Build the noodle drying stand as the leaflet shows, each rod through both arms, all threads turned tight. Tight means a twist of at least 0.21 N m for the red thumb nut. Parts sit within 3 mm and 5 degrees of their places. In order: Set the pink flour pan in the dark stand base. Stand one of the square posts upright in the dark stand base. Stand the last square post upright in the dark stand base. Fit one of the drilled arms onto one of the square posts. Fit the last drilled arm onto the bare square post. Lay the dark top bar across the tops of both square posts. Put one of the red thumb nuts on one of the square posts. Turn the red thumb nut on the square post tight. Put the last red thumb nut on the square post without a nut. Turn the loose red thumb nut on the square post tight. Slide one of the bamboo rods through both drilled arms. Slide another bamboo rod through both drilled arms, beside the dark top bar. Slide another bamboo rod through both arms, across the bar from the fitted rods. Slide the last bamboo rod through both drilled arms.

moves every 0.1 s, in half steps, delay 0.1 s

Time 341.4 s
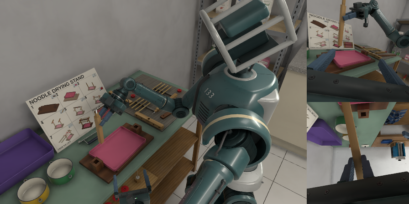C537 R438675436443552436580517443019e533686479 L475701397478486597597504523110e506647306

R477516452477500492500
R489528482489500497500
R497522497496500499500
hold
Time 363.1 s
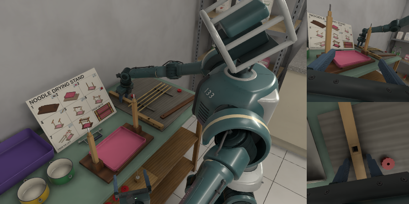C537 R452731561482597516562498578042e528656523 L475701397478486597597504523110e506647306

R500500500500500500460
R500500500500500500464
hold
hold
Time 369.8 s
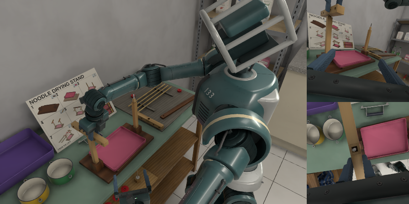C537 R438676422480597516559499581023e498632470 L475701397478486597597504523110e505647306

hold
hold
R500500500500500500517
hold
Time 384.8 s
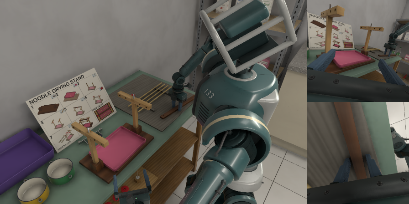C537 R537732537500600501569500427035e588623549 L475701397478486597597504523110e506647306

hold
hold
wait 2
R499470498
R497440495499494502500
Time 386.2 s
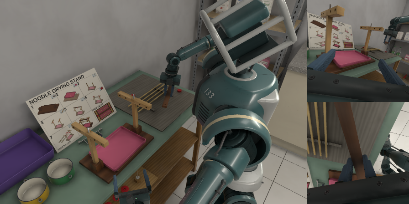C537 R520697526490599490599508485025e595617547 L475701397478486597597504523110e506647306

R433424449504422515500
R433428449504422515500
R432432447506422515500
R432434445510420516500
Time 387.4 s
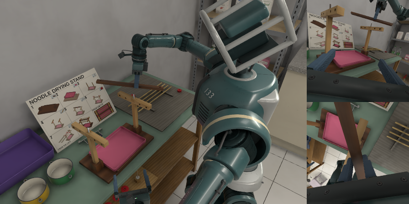C537 R477659489489599488495512599025e540624541 L475701397478486597597504523110e506647306

R434490414516422500500
R438500413515424496500
R450514418515430494500
R459526432511440495500
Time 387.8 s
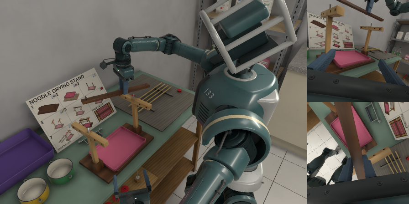C537 R464656471496600495442501582025e518621525 L475701397478486597597504523110e506647306

R477534459507462496500
R492534484503480497500
R499522498
R500508500
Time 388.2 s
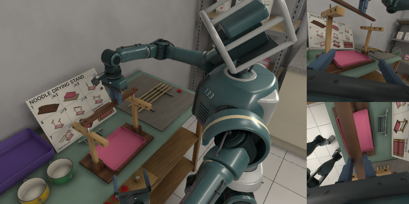C537 R459662461500600501420499560025e510622514 L475701397478486597597504523110e506647306

hold
hold
R500502500
R500504500
R500508500
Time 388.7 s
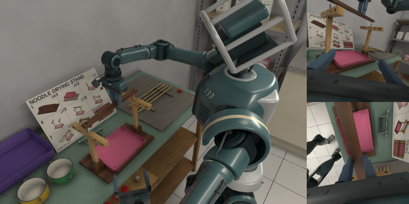C537 R459663461500600501420499560025e510623514 L475701397478486597597504523110e506647306

R500510500
R500512500
R500512500
R500512500
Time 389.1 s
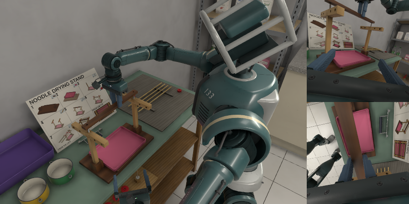C537 R459666461500600501420499560025e510624514 L475701397478486597597504523110e506647306

R500512500
R500512500
R500512500
R500510500
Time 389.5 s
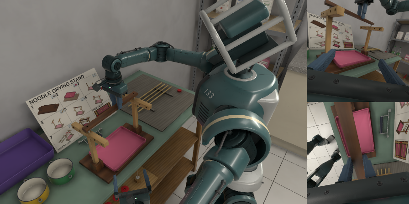C537 R459668461500600501420499560025e510625515 L475701397478486597597504523110e506647306

R500510500
R500510500
R500512500e500500500
R500512500e500500500
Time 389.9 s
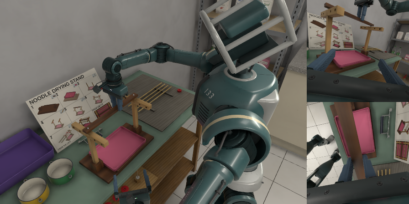C537 R459670461500600501420499560025e510627515 L475701397478486597597504523110e506647306

R500510500e500502500
Re500502500
hold
hold
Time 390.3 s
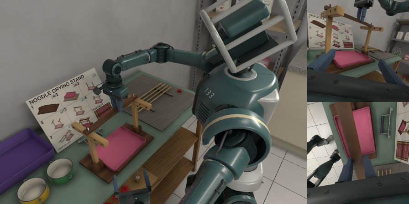C537 R459672461500600501420499560025e510627515 L475701397478486597597504523110e505647306

hold
R500500500500500500517
hold
hold
hold
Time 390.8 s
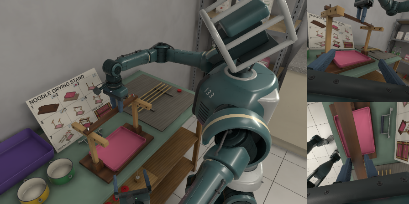C537 R459672461500600501420499560036e510627515 L475701397478486597597504523110e505647306

hold
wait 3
R501476502
R500450506501498502503
R502442524503492503500
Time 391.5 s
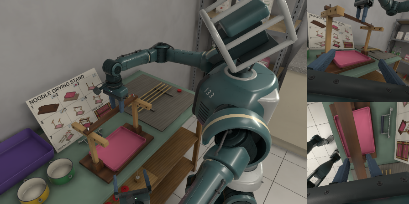C537 R459671461500600501420499560042e510626515 L475701397478486597597504523110e505647306

R506452548505486505500
R509468580508480506500
R511480605510476508500
R512498619514472507500e560490563
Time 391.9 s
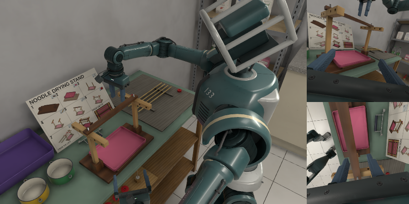C537 R459661471496600504415495552045e514621520 L475701397478486597597504523110e505647306

R513512621517472508500
R512528617520472505500
R513540614522474505500
R513550612525474502500
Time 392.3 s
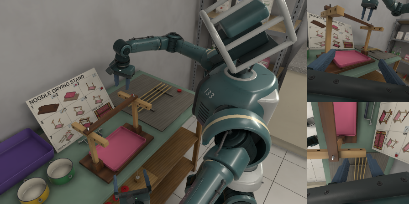C537 R462662496490598514407485533045e527621533 L475701397478486597597504523110e506647306

R514558608527476501500
R512566602529476499500
R511572598529478499500e540514520
R512576594530480496500e531510515
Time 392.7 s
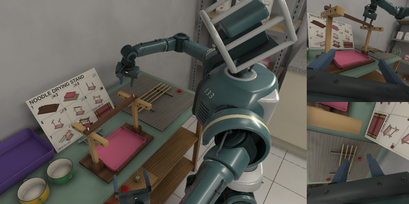C537 R465674519485594530403481512045e538625540 L475701397478486597597504523110e506647306

R512580592531482494500e521516509
R510584586533482491500
R509588582532484489500
R510592578532486489500
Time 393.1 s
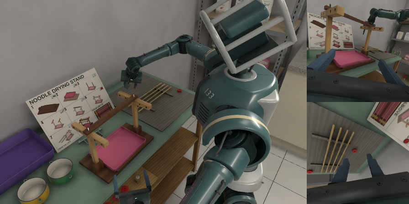C537 R467691538484586548401485494045e543628543 L475701397478486597597504523110e506647306

R507592575530488488500
R504588569528490489500
R502582564524492490500
R499564552517496494500
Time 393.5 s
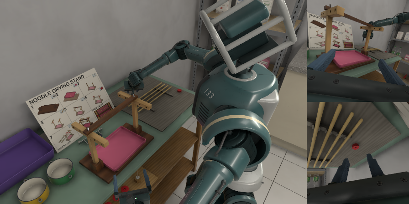C537 R468710554485575565402496482045e541636540 L475701397478486597597504523110e506647306

R496544538510498497500
R495522520
hold
hold
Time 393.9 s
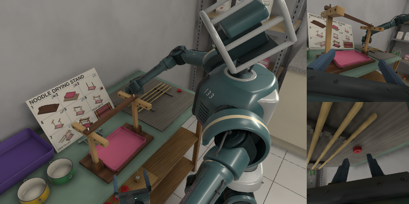C537 R468720563486570571402501480045e538641537 L475701397478486597597504523110e506647306

hold
R497514513
R494528526
R496534532
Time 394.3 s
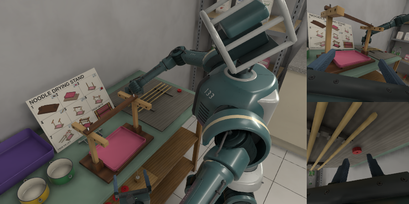C537 R467722565486570570402501480045e537641537 L475701397478486597597504523110e506647306

R495530530
R496524524
R497520519
R497514513
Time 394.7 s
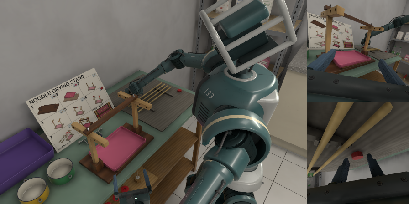C537 R467728570486570570402501480045e536645535 L475701397478486597597504523110e506647306

R498510509
R499506504
hold
hold
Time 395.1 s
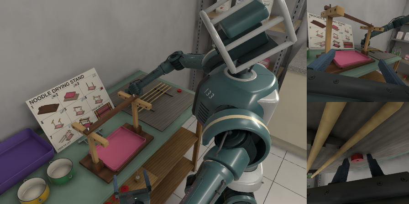C537 R466730572486570570402501479045e535647534 L475701397478486597597504523110e506647306

R500498500500500500460
R500498500500500500460
R501500502500500500460
R501500502500500500465
hold
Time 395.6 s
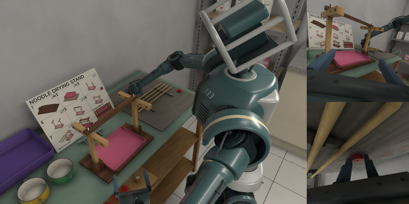C537 R466729572486570570402501479029e535647534 L475701397478486597597504523110e506647306

hold
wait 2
R498466499500498500500e507474513
R497428495498496499500e517452526
R492396486495490497500
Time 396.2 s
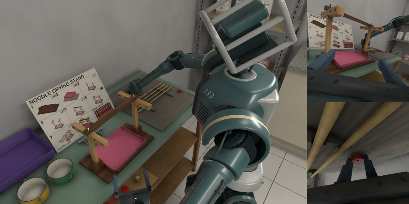C537 R466727572486570570402501479028e535645535 L475701397478486597597504523110e506647306

R488388470495484497500
R481386451495480495500
R477394436495476495500
R472404423495474495500
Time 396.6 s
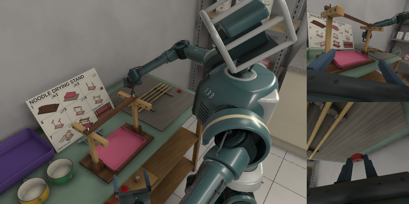C537 R464705566480573566405502469028e542633541 L475701397478486597597504523110e506647306

R470414411495472495500
R468422403495470495500e487464497
R467430397495468495500e480466493
R465438391495466495500e477476490
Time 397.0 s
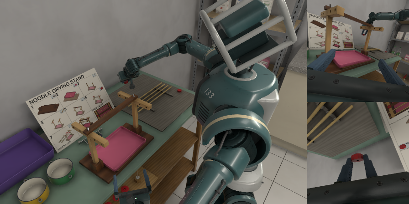C537 R458686548470576558413504451028e542626542 L475701397478486597597504523110e506647306

R466444387495464497500e472482487
R468448384496464499500
R467452382496462499500
R469458380496462499500
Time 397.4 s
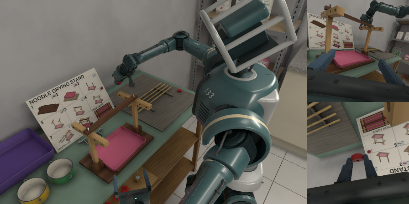C537 R451674524459578547428504430028e536621539 L475701397478486597597504523110e506647306

R468460378498462501500
R470464376499462502500
R470468376499460502500e453484463
R471472375499460504500e452480457
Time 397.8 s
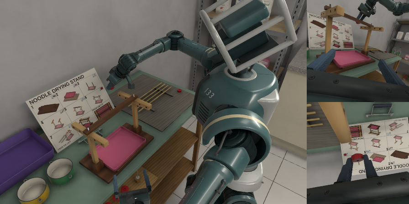C537 R444666499448579532450503413028e527619533 L475701397478486597597504523110e506647306

R471474373499462504500
R472478371500462506500
R472480371500462506500
R475484372500464506500
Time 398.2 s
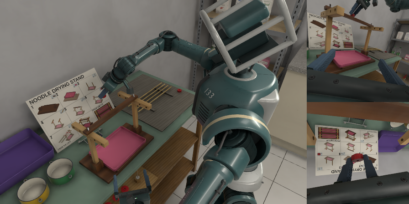C537 R439660472439578516476501403028e517615524 L475701397478486597597504523110e506647306

R477486372500464508500
R476490370501466510500
R477494372500468508500
R481500389500472508500
